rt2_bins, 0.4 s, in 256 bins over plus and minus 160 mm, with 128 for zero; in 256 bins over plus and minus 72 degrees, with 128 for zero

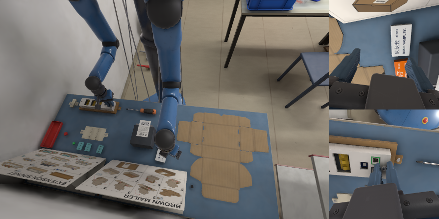R 301 -116 60, 0 0 -100, -60 80 0, 13. L 388 360 107, 0 0 -100, 0 -100 0, 94. Base. Camera 504 496 921, -34 -30 -89, -50 86 -10

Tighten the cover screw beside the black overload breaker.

0 129 125 138 128 128 129 207 128 128 128 128 128 128 0 128 128 128
